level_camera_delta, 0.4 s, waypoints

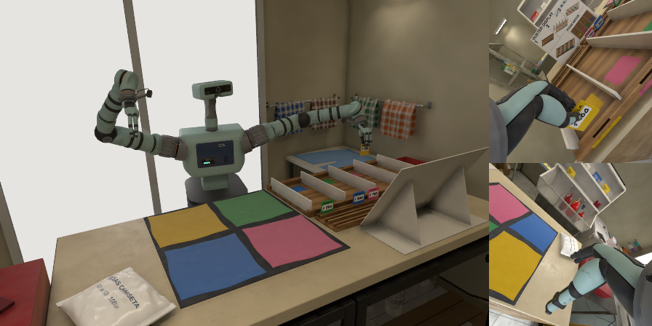R -408 240 1172, 0 100 0, 24 0 -97, 81, tips 13 -10 103, 18 89 104, 3 90 105. L 608 469 1665, 3 100 -5, -32 6 94, 0, tips 13 -31 104, 17 -45 105, 4 -43 106. Base. Camera 589, -2 31 95, 100 5 0

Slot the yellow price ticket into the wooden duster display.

R500500500500500500500 L502526505501498501499t500495499i500504500m500503499 B500499500
